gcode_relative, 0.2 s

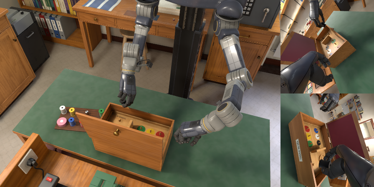R 570 -120 200, 26 -30 -92, 78 63 1, 22, tips 16 27 124, 24 63 126, 7 65 125, -10 43 56, -22 42 51. L 656 205 187, 20 1 -98, -5 100 0, 30, tips 15 -24 124, 24 -70 126, 6 -69 125, -10 -40 66, -22 -39 60. Base. Camera 1179 239 1040, -61 -28 -75, -40 92 -2

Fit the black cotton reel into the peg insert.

T1 G91 G1 X23.6 Y26.2 Z0.5 A-4.8 B-3.2 C4.2 S7.2
T2 G91 G1 X0.0 Y0.0 Z0.0 A0.0 B0.0 C0.0 S30.1
